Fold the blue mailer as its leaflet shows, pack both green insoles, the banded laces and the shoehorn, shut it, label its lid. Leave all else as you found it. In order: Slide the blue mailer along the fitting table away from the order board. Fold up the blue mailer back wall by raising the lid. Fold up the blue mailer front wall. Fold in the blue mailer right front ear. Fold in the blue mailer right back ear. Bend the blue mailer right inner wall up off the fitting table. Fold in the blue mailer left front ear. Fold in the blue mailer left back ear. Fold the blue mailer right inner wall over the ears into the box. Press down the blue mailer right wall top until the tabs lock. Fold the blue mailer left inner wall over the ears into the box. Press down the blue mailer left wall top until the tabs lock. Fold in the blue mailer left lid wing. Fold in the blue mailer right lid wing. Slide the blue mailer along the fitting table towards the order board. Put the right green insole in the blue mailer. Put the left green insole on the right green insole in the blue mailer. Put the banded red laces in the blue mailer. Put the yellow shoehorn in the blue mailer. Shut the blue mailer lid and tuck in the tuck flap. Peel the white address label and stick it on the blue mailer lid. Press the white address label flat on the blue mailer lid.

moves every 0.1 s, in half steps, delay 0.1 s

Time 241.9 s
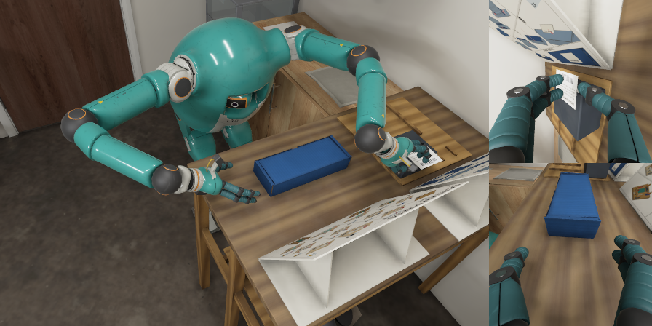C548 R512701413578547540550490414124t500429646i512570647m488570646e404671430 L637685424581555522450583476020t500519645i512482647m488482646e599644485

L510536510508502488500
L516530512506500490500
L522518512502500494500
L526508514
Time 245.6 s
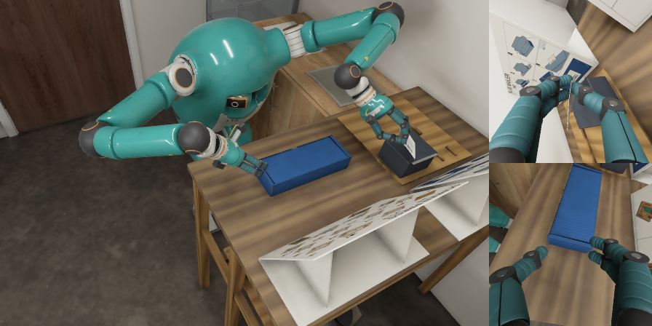C548 R520684417562571534565480427058t500458645i512534647m488534646e418672419 L622673434569554452450584522000t500507645i512495647m488494646e622628521

R514496508488494508500t500505500i500495500m500495500 L428504513500578500500e541526590
R514494508488494508500t500505500i500495500m500495500 L428502511500580500500e533526590
R514496506488494508500t500505500i500495500m500495500 L430506511500580500500e525528584
R514496506488494508500t500505500i500495500m500495500 L430508509500580500500
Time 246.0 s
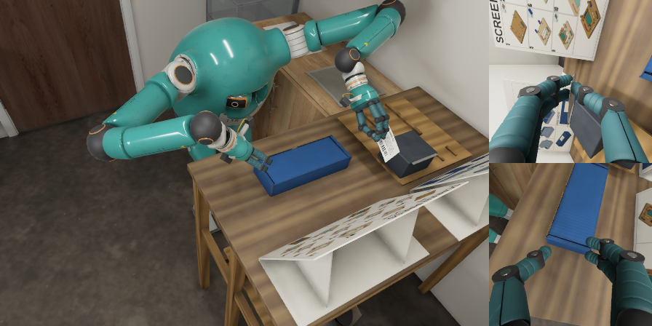C548 R523683418556577531569477431047t500464646i512529647m488528647e424671416 L605673436531554422471584546000t500507645i512495647m488494646e631633539

R512496506490494508500t500505500i500495500m500495500 L432508507500576500500
R510496506490494508500t500505500i500495500m500495500 L438506505500572502500
R510496504492496506500t500505500i500495500m500495500 L444506505500566502500
R508498504494496504500t500505500i500495500m500495500 L450506503500558502500
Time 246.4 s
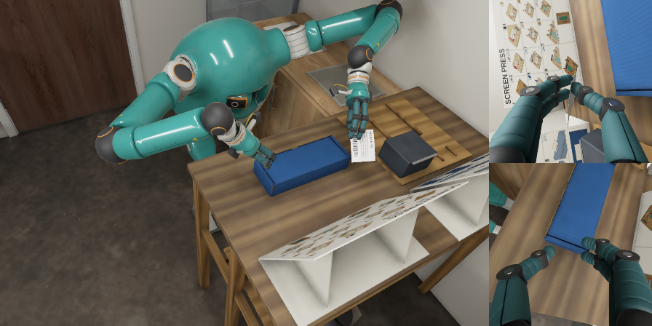C548 R525682419550582527573476436036t500470646i512523647m488522647e430670413 L590674438487554417498584554000t500507645i512495647m488494646e634638552

R506498504494496504500t500505500i500495500m500495500 L452506501500554500500
R506498504494498504500t500505500i500495500m500495500 L452506501498554500500e512530476
R506498504494498504500t500505500i500495500m500495500 L448508503498560500500e518552460
R508498502494496504500t500505500i500495500m500495500 L442510503500564500500e515558442
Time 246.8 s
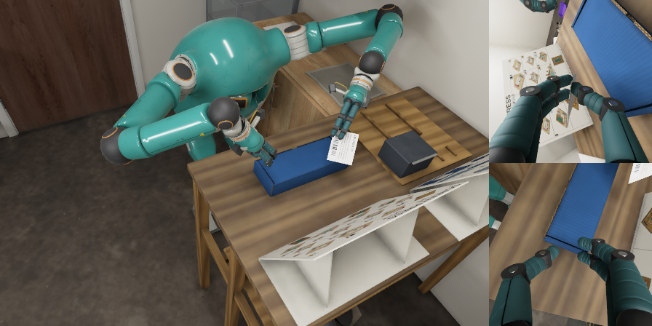C548 R527682420547585524575476439024t500476646i512518647m488517647e434669412 L579675439455553428519584550000t500507645i512495647m488494646e635642550

R508498502494496504500t500505500i500495500m500495500e512490496 L434508503500570500500e507554422
R506498504496498504500t500505500i500495500m500495500e508484498 L430508503498576502500e497550404
R504498504496498504500t500505500i500496500e504486500 L434506503498570502500e489540406
R504500502496498502500t500505500i500497500 L446506501498556502500e483528416
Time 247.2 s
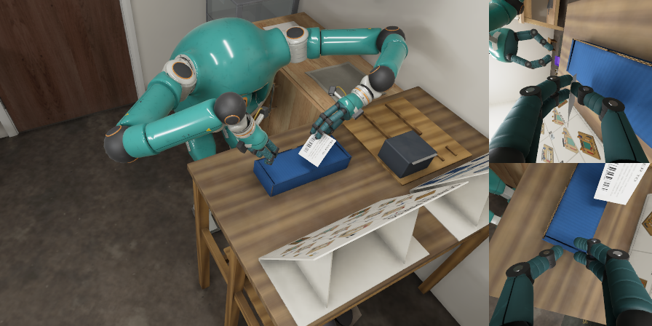C548 R528682421544587522577476441013t500482646i512512647m488511647e437667411 L565677440424552460541585534000t500507645i512495647m488494646e637654535

R504498502t500505500 L466504500500536500500
Rt500505500 L484504502500516500500
Rt500502499i500498499m500498499
Rt500505498i500495498m500495498
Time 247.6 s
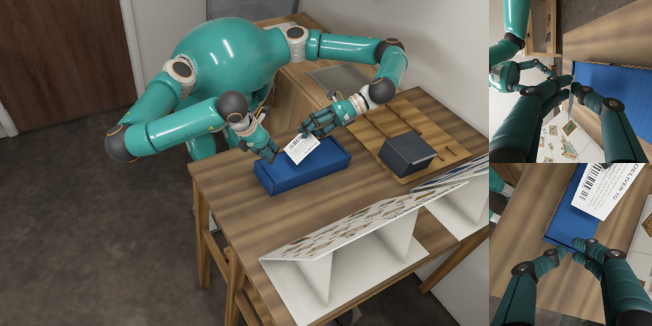C548 R529682421543588521578476443005t500487646i512510647m488510647e438665411 L558678441417552478547585524000t500507645i512495647m488494646e634658522

Rt500501500i500499500m500500501
Rt500501501i500501501m500501501
hold
R498500500
Ri500501500m500501500
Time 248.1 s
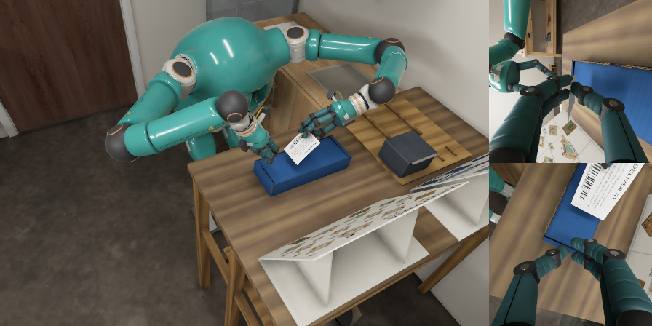C548 R529682421543588521578475442003t500489646i512509647m488509647e438665411 L558678441417552477547585524000t500507645i512495647m488494646e634658523

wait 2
Lt500494497i500505497m500506497
Lt500498499i500502499m500502499
L500500498t500501500i500499500m500499500
Lt500502500i500498500m500497500
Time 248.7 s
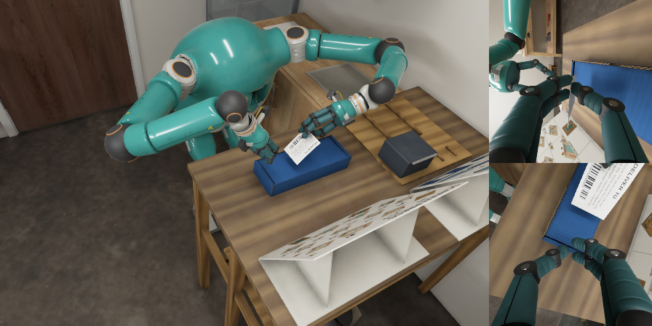C548 R529682421543588521578475442003t500489646i512510647m488510647e437665411 L558678441417552477547585524000t500508645i512495647m488494646e635658523

Lt500504500i500496500m500496500
Lt500505500i500494500m500495500
Lt500507500i500493500m500495500
Lt500506500
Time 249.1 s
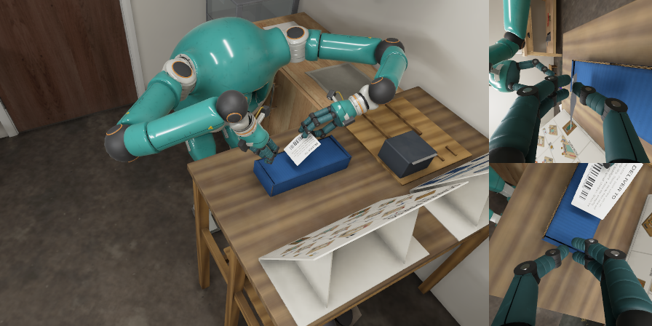C548 R529682421543588521578475442003t500489646i512510647m488510647e437665411 L558678441417552477547585524003t500511645i512491647m488490646e634658522

Lt500505500
hold
Lt500502500
hold
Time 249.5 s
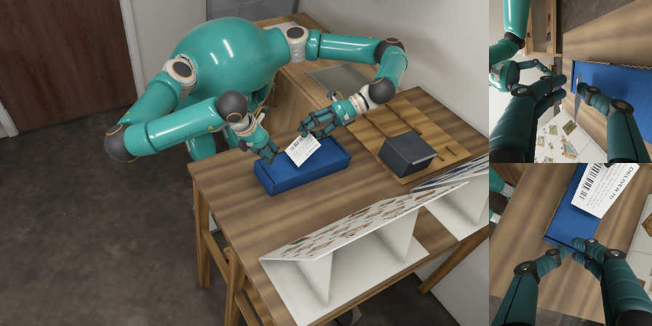C548 R529682421543588521578475442003t500489646i512510647m488510647e437665411 L558678441417552477547585524014t500518645i512487647m488487646e634658522

hold
Lt500499500
R502502500 L498502500500502498500
R508506504 L486512496500506490500t500498500
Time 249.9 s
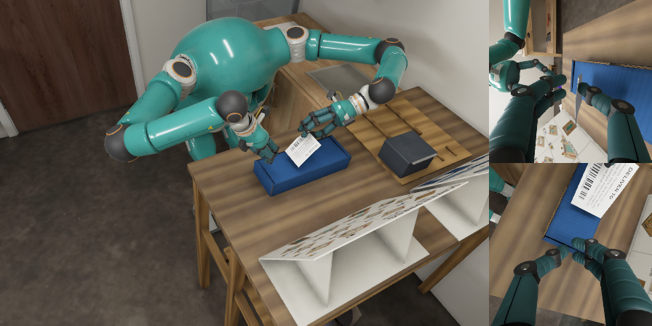C548 R529682421543588521578475442003t500489646i512510647m488510647e437665411 L558678441418552477547585524015t500518645i512486647m488487646e634658522

R516512508 L476520494502510484500
R524518512 L480524494502508488500t500498501
R530522516 L492522498500504494500
R534524518 L504522504
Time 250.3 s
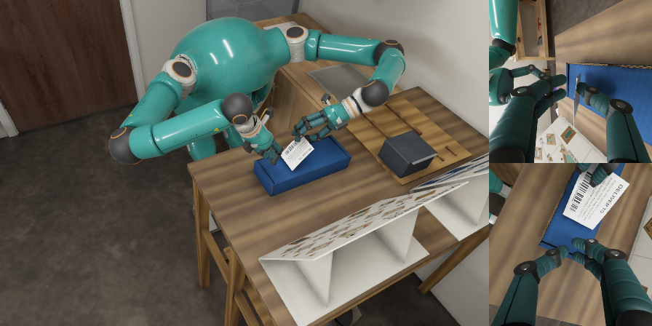C548 R532685423543588521578476442003t500489646i512510647m488510647e440667410 L554683440421559482555581522013t500516646i512486647m488487646e632657517

R532522516 L510522506t500499500
R526518512 L514522506
R522514512 L514524508
R526512514 L514524508
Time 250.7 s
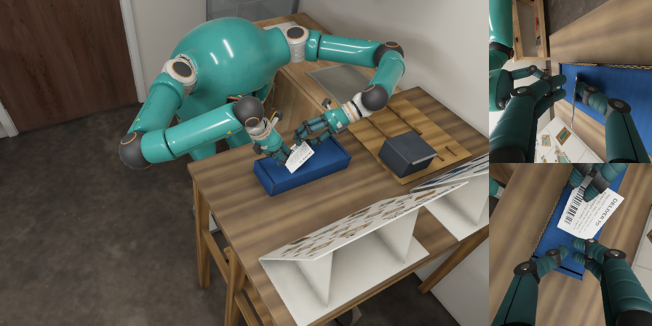C548 R539689426543588521578476442003t500489646i512510647m488510647e446669409 L557687441421559482555580521012t500515646i512486647m488487646e633659519

R534510518 L512522506
R540512520 L506514502t500500499
R540516520
R526522514 L500500500
